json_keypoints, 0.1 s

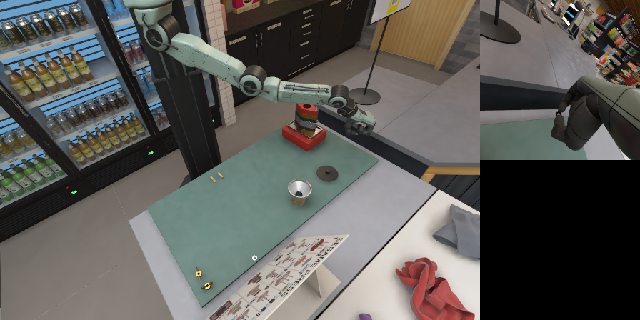R 478 723 930, 1 4 -100, 24 97 4, 1, tips 22 40 129, 24 68 131, 8 53 81, -13 50 72. Base. Camera 1157 56 1685, -68 12 -72, 27 96 -10
{"arm": {"points": [476.4, 718.5, 1049.6, 475.3, 712.8, 929.2, 480.3, 733.3, 930.1], "thumb": [22.0, 40.2, 129.0], "index": [24.3, 68.2, 131.4], "middle": [8.1, 52.7, 81.2], "ring": [-13.5, 49.8, 72.1]}, "base": [0.0, 0.0, 0.000]}

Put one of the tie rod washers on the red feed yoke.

{"arm": {"points": [476.4, 718.7, 1058.3, 475.5, 713.5, 938.0, 480.2, 733.0, 938.8], "thumb": [22.1, 43.1, 127.9], "index": [24.4, 65.2, 130.0], "middle": [8.1, 53.1, 80.9], "ring": [-13.5, 50.4, 71.8]}}
